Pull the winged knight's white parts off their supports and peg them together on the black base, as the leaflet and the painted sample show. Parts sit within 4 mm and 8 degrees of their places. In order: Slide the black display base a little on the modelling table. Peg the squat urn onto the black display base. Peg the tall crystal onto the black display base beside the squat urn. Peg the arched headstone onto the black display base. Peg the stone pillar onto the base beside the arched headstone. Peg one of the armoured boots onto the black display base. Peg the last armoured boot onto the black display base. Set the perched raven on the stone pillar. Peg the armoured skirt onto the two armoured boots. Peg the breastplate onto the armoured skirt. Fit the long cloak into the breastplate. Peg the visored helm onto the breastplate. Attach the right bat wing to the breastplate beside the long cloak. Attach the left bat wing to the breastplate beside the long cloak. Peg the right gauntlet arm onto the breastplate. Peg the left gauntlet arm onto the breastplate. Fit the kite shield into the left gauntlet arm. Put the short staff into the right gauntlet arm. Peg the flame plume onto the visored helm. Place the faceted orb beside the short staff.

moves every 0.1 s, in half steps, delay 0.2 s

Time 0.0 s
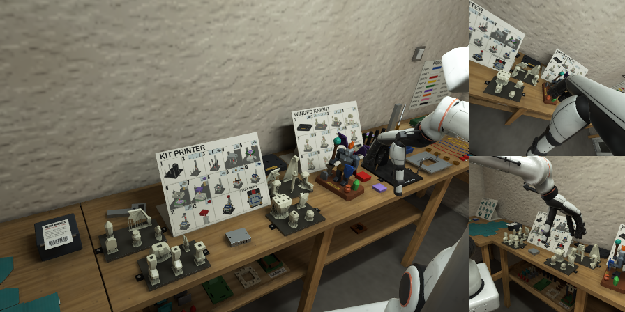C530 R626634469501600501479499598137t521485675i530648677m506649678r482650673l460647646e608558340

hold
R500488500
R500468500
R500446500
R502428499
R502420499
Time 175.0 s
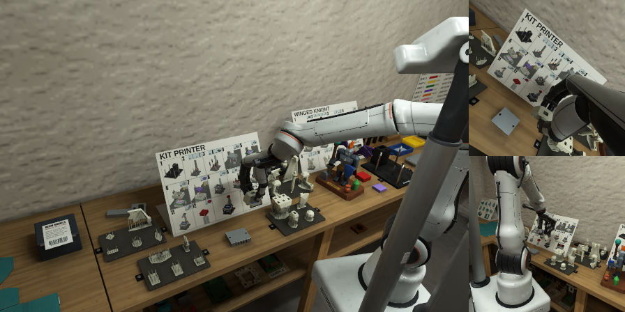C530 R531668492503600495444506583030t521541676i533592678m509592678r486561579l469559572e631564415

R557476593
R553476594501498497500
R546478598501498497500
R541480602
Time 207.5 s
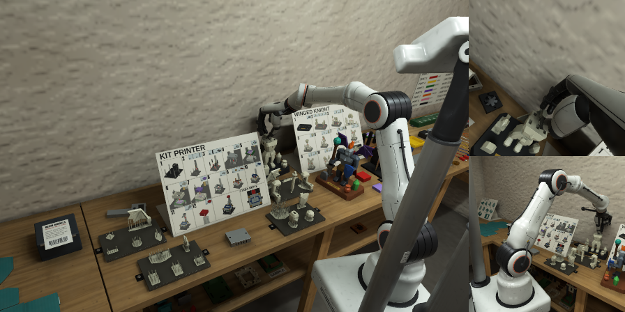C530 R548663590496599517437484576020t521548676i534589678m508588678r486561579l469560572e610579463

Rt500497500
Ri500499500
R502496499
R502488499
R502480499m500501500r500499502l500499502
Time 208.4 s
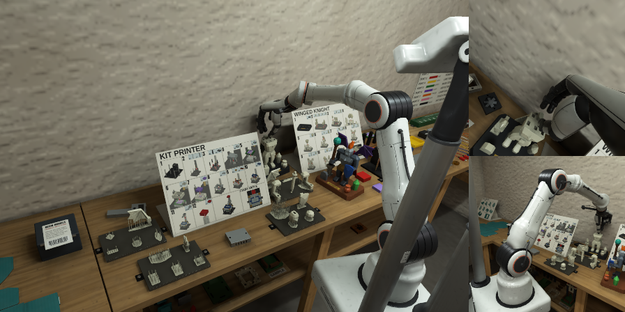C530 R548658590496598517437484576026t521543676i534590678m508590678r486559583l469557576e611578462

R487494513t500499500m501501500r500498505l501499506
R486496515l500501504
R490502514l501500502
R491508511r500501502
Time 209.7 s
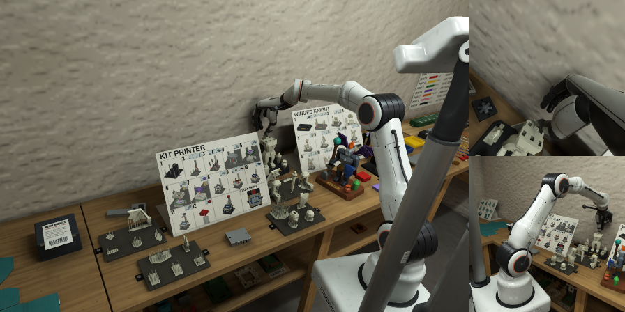C530 R544660595496599517437484576027t521543676i534591678m509591678r486557594l470555584e608582467

R501480497
Rt499500500
hold
hold
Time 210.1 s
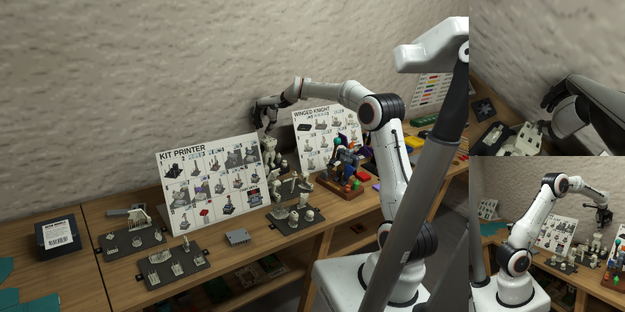C530 R544657595496599517437484576029t522541677i534591678m509591678r486557594l470555584e608582467

R505484490500504500500t500495499i500506500m500505500
R509474476500508500500m500506500
R514484447500516500500t500496500
R518506422498526501500
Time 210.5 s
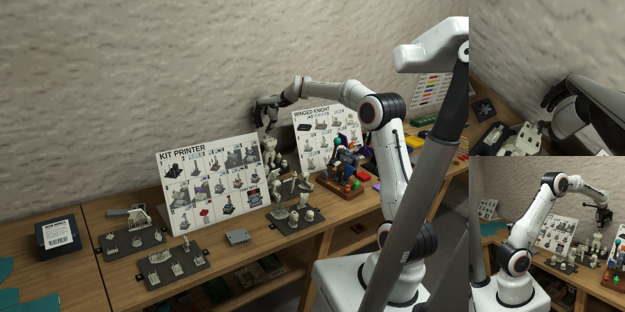C530 R544655593496598517439484578037t521537676i534596678m509595678r486557594l470555584e609580464

R518516418498530501500
R517516425500528500500
R515518432498528501500
R515518433497530499500
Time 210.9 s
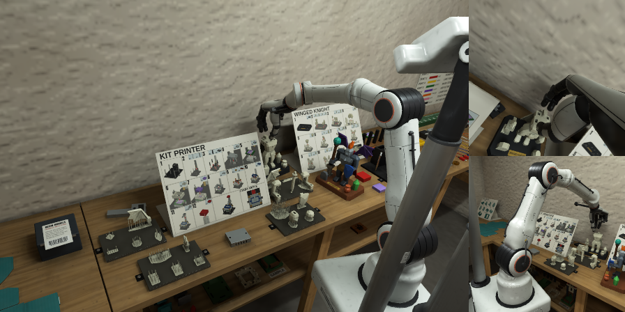C530 R548657577497598517456483588040t521536677i534597678m509597678r486557594l470555584e612571449

R516516435497530499500
R515516433497532499500
R515518432497534499500
R515518433498536501500
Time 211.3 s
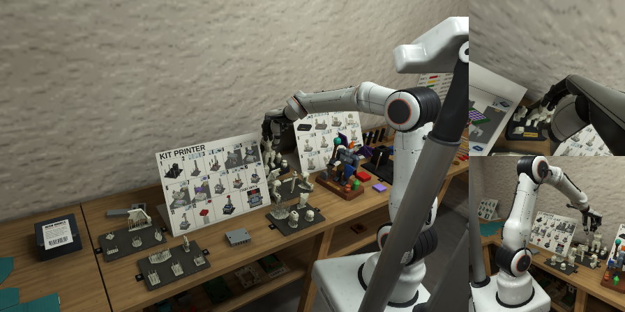C530 R551662561500599516481484597040t521536677i534597678m509597678r486557594l470555584e614568438

R515518433498536501500
R516516435497536499500
R516516435497536499500
R516518435497536499500
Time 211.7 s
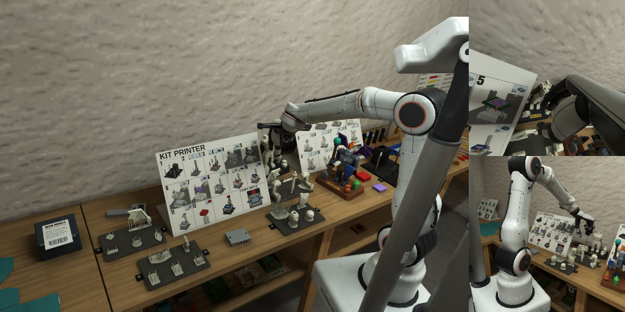C530 R554665547503599515507484599040t521536677i534597678m509597678r486557594l470555584e616566431

R516518435497536499500
R516518435496536499500
R517518437496536501500
R516518435496536501500
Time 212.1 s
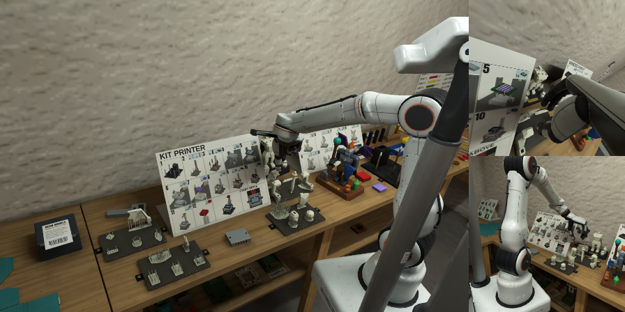C530 R556669535505599514530485594040t521536677i534597678m509597678r486557594l470555584e616565428

R517520433496536499500
R517518433496534499500
R517520431496536499500
R517520427496536501500
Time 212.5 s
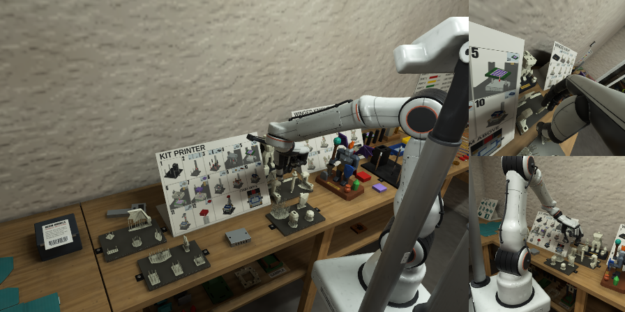C530 R560673519507599511556487581040t521536677i534597678m509597678r486557594l470555584e615565427

R518524422496536501500
R521524419496536501500
R520526417496536499500
R520526421496530499500
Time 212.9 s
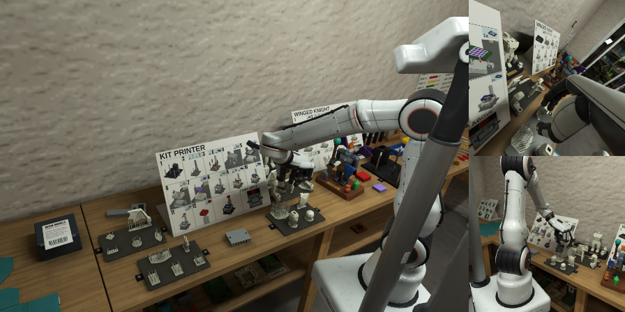C530 R564678502507599509576489563040t521536677i534597678m509597678r486557594l470555584e613565426

R516524435496522499500
R514520453496516499500
R509516471496510501500
R506510485
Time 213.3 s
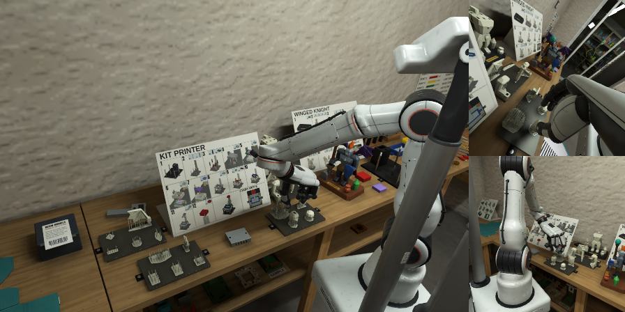C530 R567683490508599507585489551040t521536677i534597678m509597678r486557594l470555584e612566425

hold
hold
hold
hold
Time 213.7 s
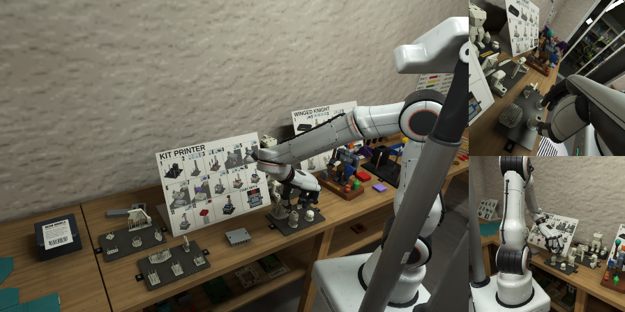C530 R567684488508600506586490551040t521536677i534597678m509597678r486557594l470555584e612566425

hold
R503500501
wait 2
R502502499
R504512499
R504524499
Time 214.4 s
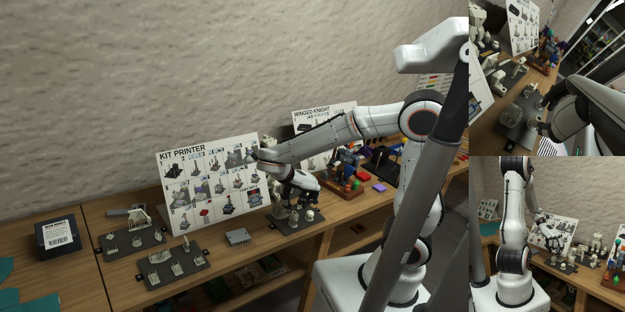C530 R567684489508600505586490551040t521536677i534597678m509597678r486557594l470555584e612566425

R502534499
R502538499
R502536499
R502526499
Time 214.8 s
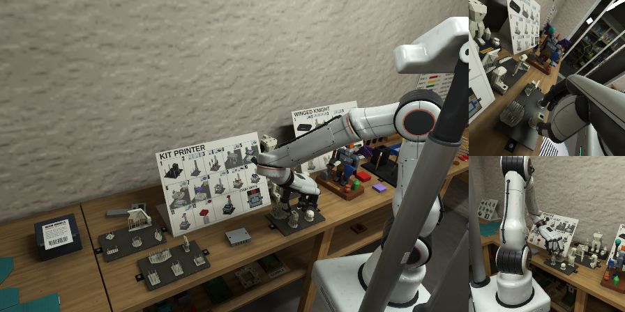C530 R567690488508600505586490551040t521536677i534597678m509597678r486557594l470555584e608567427

R502512499
R502502499
hold
Rt501504500i499498500m500498500
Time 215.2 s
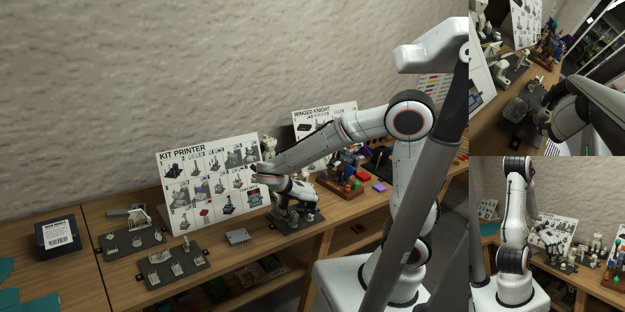C530 R567695488508600505586490551040t521536677i534597678m509597678r486557594l470555584e606567428

Rt501506500i499496500m500495500
Rt500506500i500496500
Rt500505500i500496500m500495500
Rt500504500i500496500m500495500
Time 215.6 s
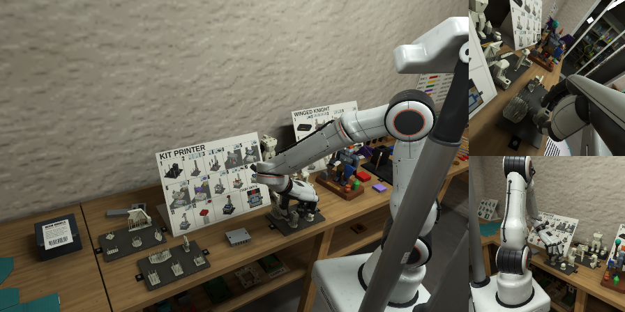C530 R567695488508600505586490551031t522541677i533593678m509593678r486557594l470555584e606567428

Rt500499500i500496500m500495500
Ri500496500m500495500
Rt500502499i500500499m500499500
Rt501511498i499497499m499496498r500500498l500500499
Rt502519495i499493498m499493496r500500496l500500496
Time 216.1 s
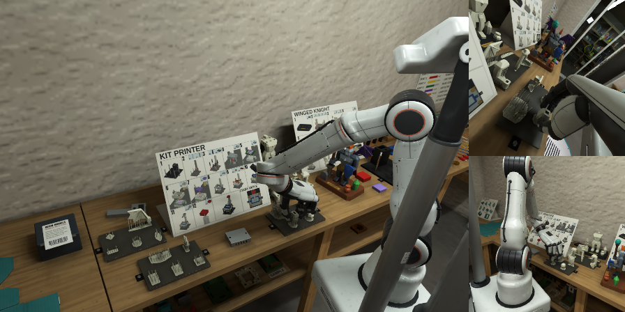C530 R567695488508600505586490551026t521542677i534590678m509589678r486557594l470555584e606567428

Rt502523493i499490497m499490495r500500496l501501496
Ri499490497r500500496l501501496
Ri498490497m500490496r500500496l501501496
Rr500501496
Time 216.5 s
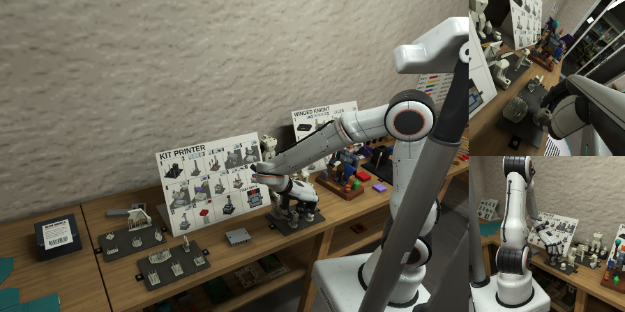C530 R567695488508600505586490551022t522545676i534589677m508588677r486557589l470556580e606567428

Rr500501496l500501497
Rr500501496l500501497
hold
R503498501r500501497l500501497
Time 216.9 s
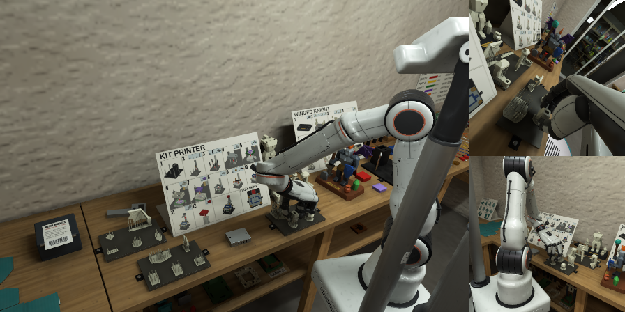C530 R567695488508600505586490551022t522545676i533589677m509588677r486558583l470558575e606567428

hold
Rt501521493r499502498l500501498
hold
hold
R503480501r500502499
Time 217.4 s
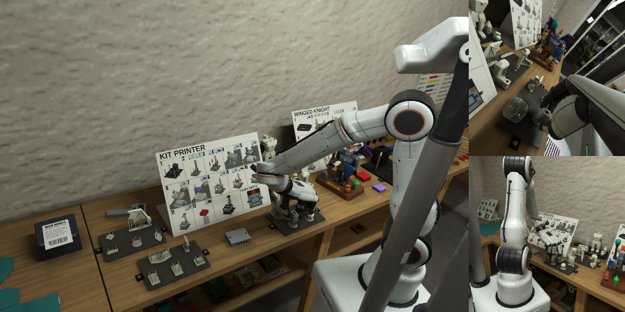C530 R567695488508600505586490551022t521545676i533588677m509588677r486560580l469559572e606567428

R503464501
R502454499
R502460499
R502476499
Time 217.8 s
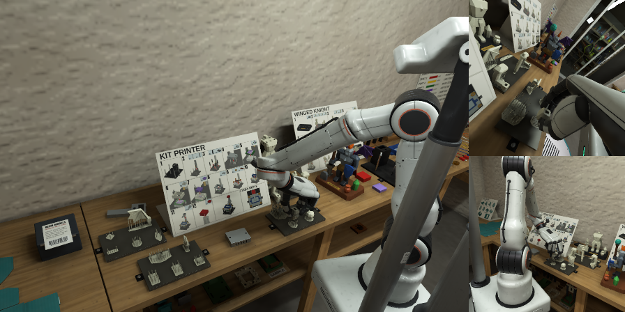C530 R567689489508600506586490551022t521545676i533588677m509588677r486561580l469559572e610566426

R502492499
hold
hold
hold
hold
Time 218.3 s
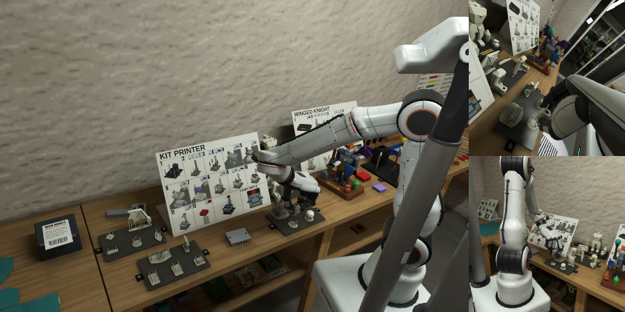C530 R567686488508600505586490551022t521545676i533588677m509588677r486561580l469559572e611566425

R501486516
R503472535
R502462556500498500500
R502460573
R502458586500498500500
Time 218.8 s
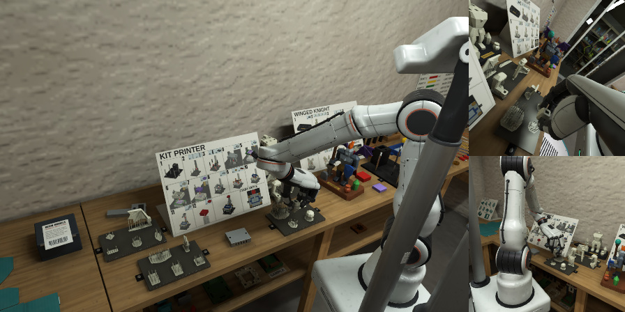C530 R567681495508600505585490551022t521545676i533588677m509588677r486561580l469559572e612566426

R502458592500498500500
R498460594502498499500
R492464596502496499500
R488468595
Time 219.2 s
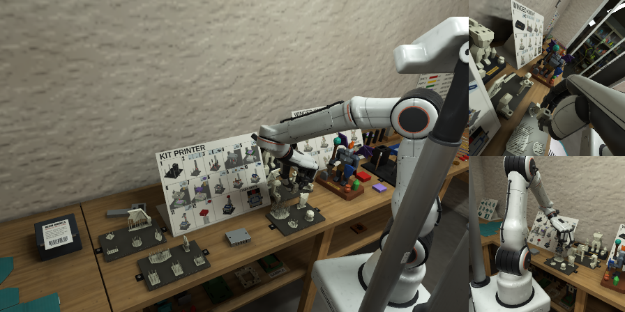C530 R567672515508600504585491552022t521545676i533588677m509588677r486561580l469559572e609567432

R484468596
R482472595504496501500
R480474598
R480474596503496501500
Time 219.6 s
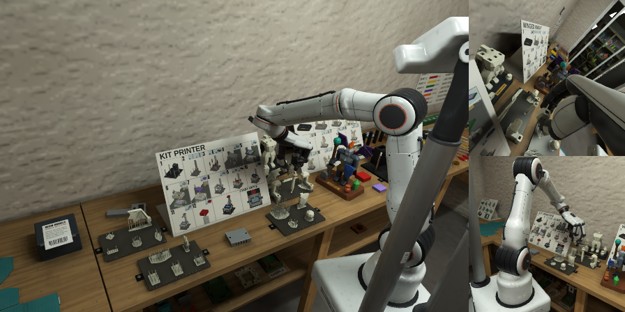C530 R564666533509600504584491554022t521545676i533588677m509588677r486561580l469559572e602571442

R479474594
R477476594503496501500
R477478594
R477480594
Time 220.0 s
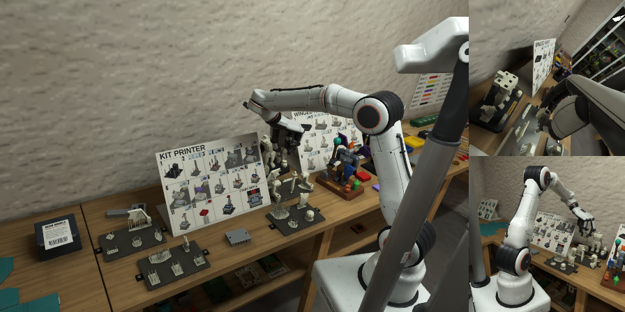C530 R559660557509600504582490556022t521545676i533588677m509588677r486561580l469559572e595579454

R477482592503498501500
R479488581503496501500
R485494567
R488502544
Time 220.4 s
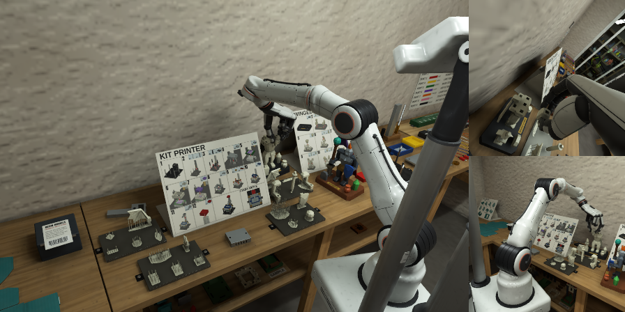C530 R554657575509600504582490557022t521545676i533588677m509588677r486561580l469559572e587592469

R493506528
R498506513
hold
hold
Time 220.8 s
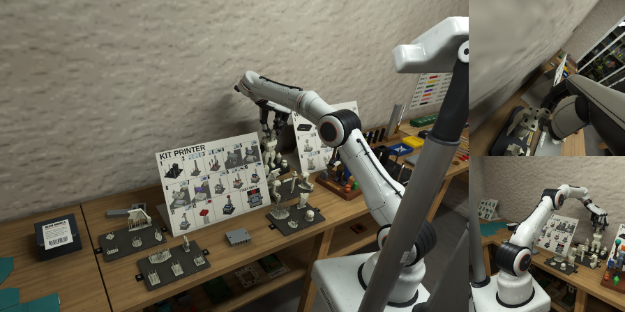C530 R552658584509599505581490557022t521545676i533588677m509588677r486561580l469559572e584600474

R501496497503500501500
hold
hold
Rt502521494i499490497m499491497
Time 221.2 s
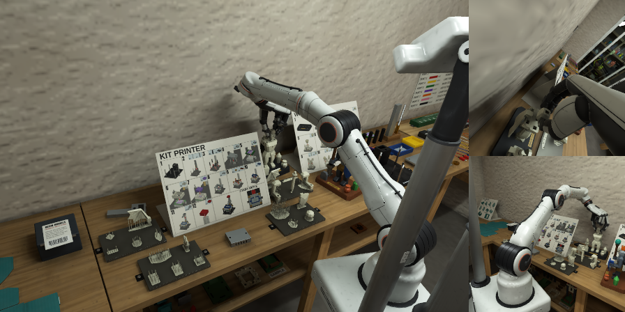C530 R552658584508599506581490557022t521545676i533588677m509588677r486561580l469559572e585599474

hold
hold
R501496497
hold
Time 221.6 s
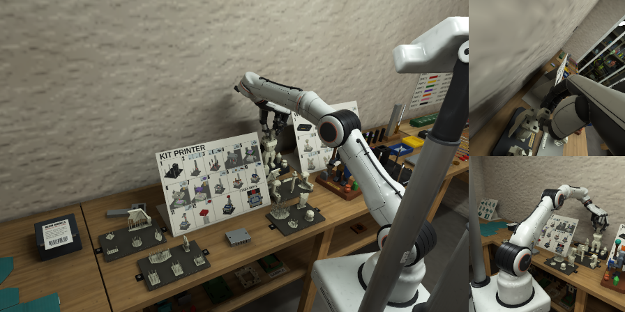C530 R552658584508599506581490557021t520546676i534588677m508588678r486561580l469559572e585599474

hold
hold
R503502497
R503504497
R502504499
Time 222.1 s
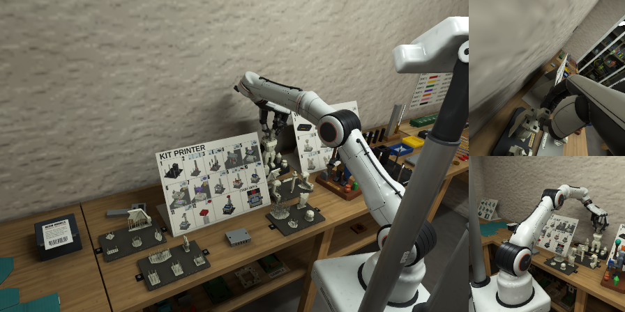C530 R552658584508599506581490557021t520546676i534588677m508588678r486561580l469559572e585599474

hold
R501502497
R503500497
hold
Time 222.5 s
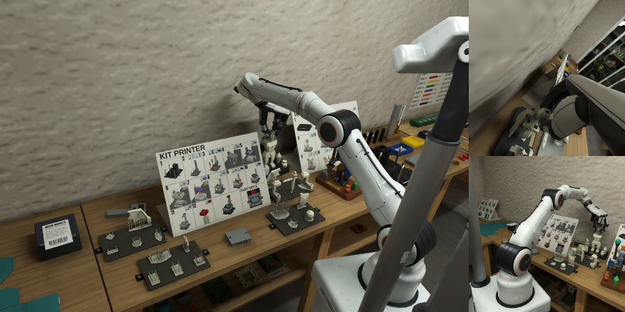C530 R552659584508599506581490557021t520546676i534588677m508588678r486561580l469559572e584599474

R504498499
R502500499
R502502499
hold
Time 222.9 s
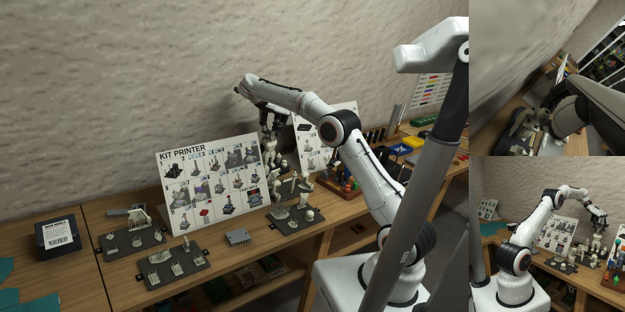C530 R552659584508599506581490557021t520546676i534588677m508588678r486561580l469559572e584599474

R503500497
R503500497
R503502497
hold
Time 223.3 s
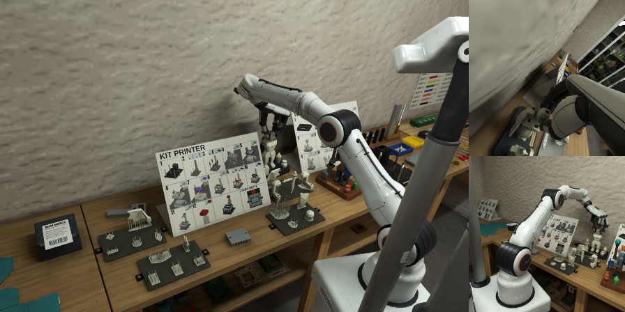C530 R552660584508599506581490557021t520546676i534588677m508588678r486561580l469559572e585599474

R502498499t504521494i498489497
hold
hold
hold
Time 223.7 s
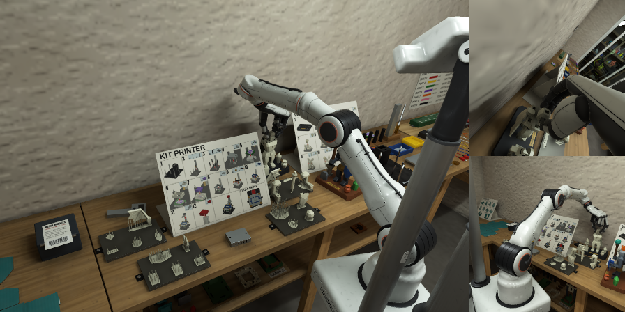C530 R552660584508599506581490557021t521546676i534589678m508588678r486561580l469559572e584599474

hold
R503498497
hold
hold
R504498499
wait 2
R503502497
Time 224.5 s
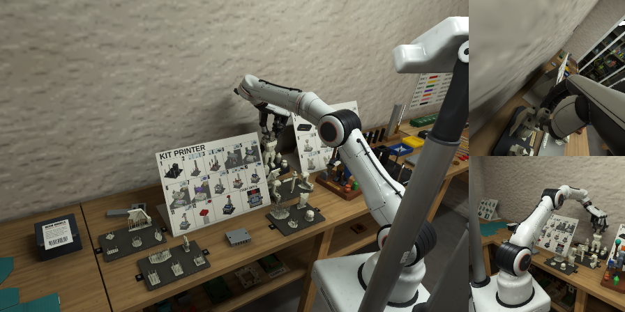C530 R552660584508599506581490558021t521546676i534589678m508588678r486561580l469559572e585599474

R503508497
R501510497
R501508497
R503504497
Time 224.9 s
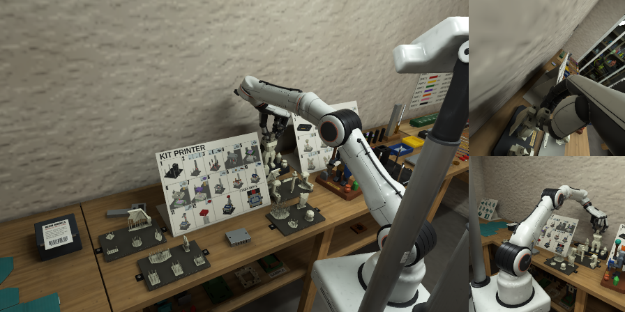C530 R552662584508599506581490557021t521546676i534589678m508588678r486561580l469559572e585599473

hold
Ri497488496m500491497
R502504499497500499500
hold
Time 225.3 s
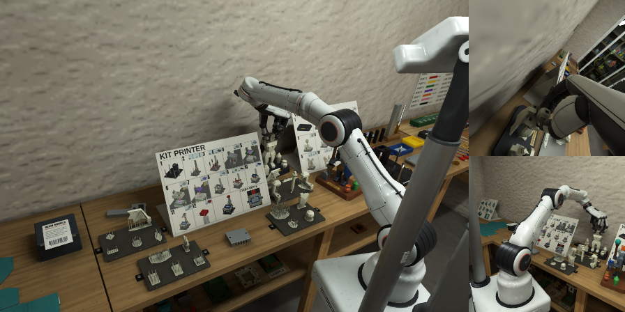C530 R552662584508599506581490558021t521546676i533589678m508588678r486561580l469559572e585598473

hold
R503502497t502515495i499491497m500493497
R503500497t501505499i500497499m500498499
Rt500499500i500501500m500501500
Rt500499500i500501500m500501500
Rt500499500i499502500m500502500
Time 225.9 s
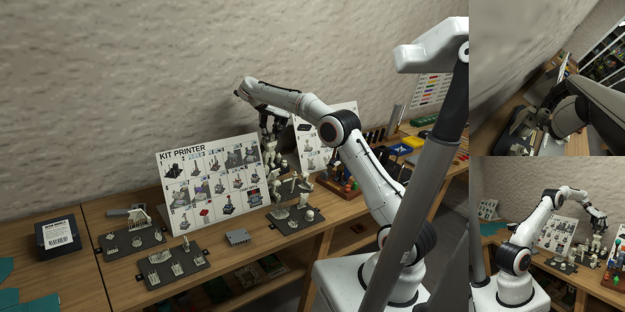C530 R552662584509599505581490558024t521545676i533590678m508589678r486561580l469559572e584599474

Rt500498500i500502500m500502500
Rt500494500i500506500m500506500r500499502l500499502
Rt501491500i501508500m500508500r500500505
Ri500505500r500499506l501498507
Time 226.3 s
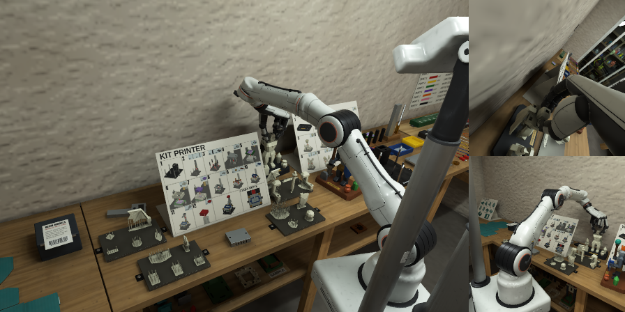C530 R552663584509599505581490558030t520542676i533593678m508592678r486561580l469559573e584599474

Ri500502500r500495506l501499505
R502492499r500496506l502497505
R502476499r500499506l501498504
R503456497m501500500r500501505l501498504
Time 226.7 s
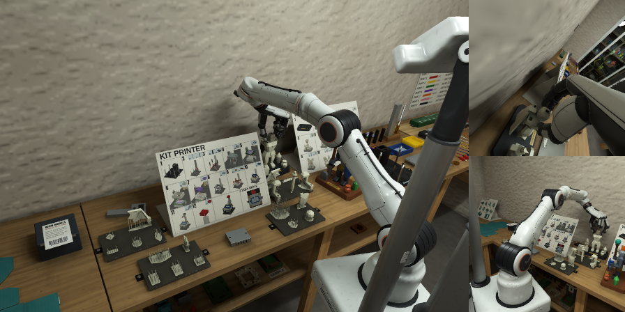C530 R552662584509599505581490558043t521535676i533599678m508599678r486556588l469556579e584599474

R506440494r500500503
R509430489r500500502l500501502
R518420473
R526412457
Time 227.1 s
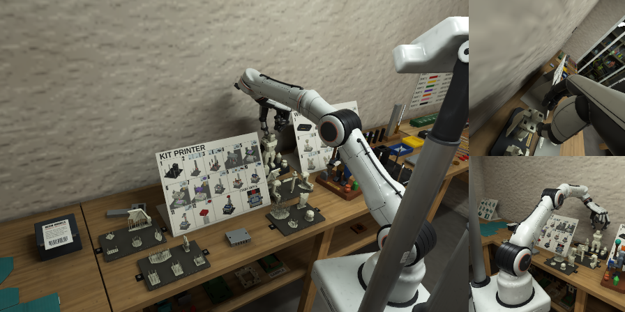C530 R553649582509599505581490558043t521534676i533599678m509599678r486557594l470555584e585598473

R530416452
R528430457
R523452467
R515472476
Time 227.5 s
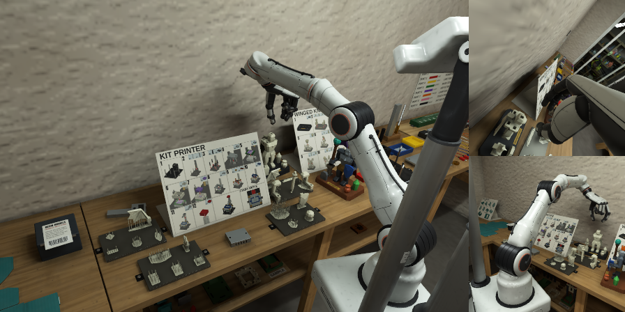C530 R558633574508599506581490558043t521534676i533599678m509599678r486557594l470555584e591587465

R507488485
hold
hold
hold
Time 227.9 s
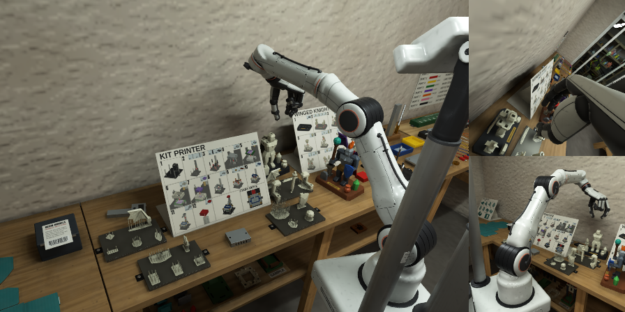C530 R559630571509599505581490558043t521534676i533599678m509599678r486557594l470555584e592585462

R504498499 B499504500
B495515500
B490529500
B486542500
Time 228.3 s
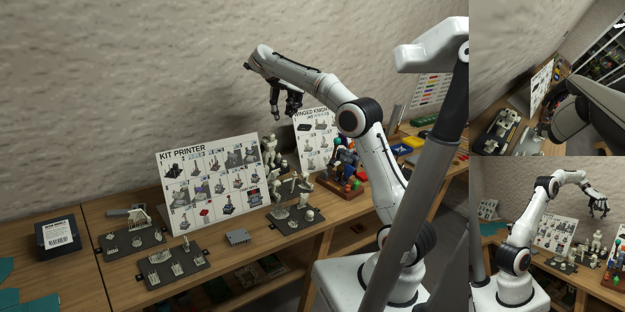C530 R558630570509600505581490558043t521534676i533599678m509599678r486557594l470555584e590585461

B484551500
B484552500
B485549501
B487540501
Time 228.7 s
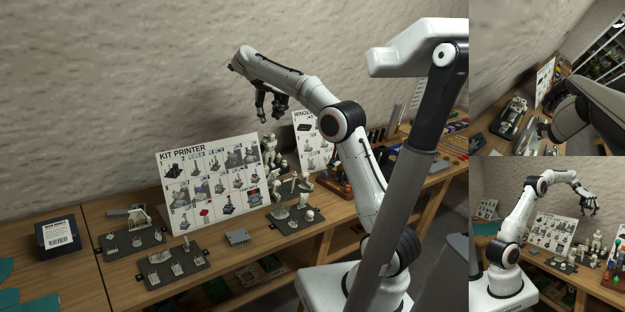C530 R539630558509599505581490558043t521534676i533599678m509599678r486557594l470555584e572585450

B491527500
B496512500
hold
hold
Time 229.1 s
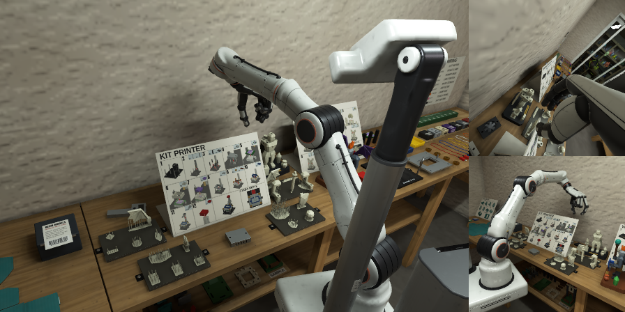C530 R527630551509599505581489558043t521534676i533599678m509599678r486557594l470555584e560585443

R501498497501500502500
hold
hold
hold
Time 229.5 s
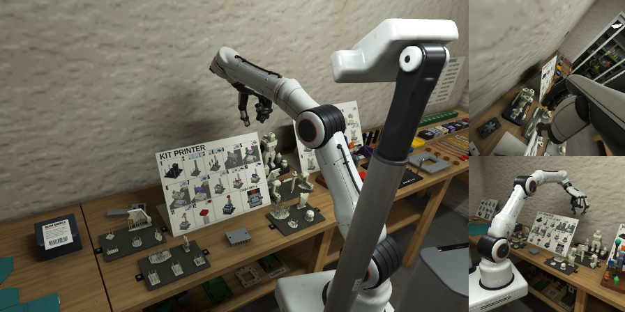C530 R528630552508599506581490558043t521534676i533599678m509599678r486557594l470555584e561585443

hold
R495494479499496498500t500504500i501496500m500495500
R487492456499492496500t500510500i501491500m500489500
R478496429498486494500t500511500i500489500m500488500
R471506415497482492500t500501500i499500500m500499500
